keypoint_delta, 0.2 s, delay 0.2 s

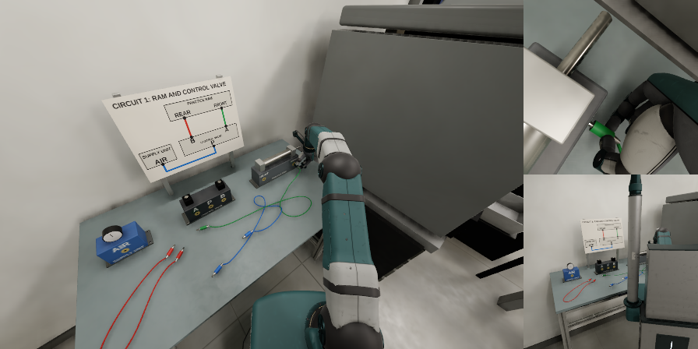R 191 622 694, -52 82 -22, 71 56 43, 1, tips 17 34 107, 19 55 110, 6 45 63. Base. Camera 658, 0 69 72, 100 0 0

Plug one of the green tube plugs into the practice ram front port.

R498501503502500503495495498t503514491i504481486m500500500
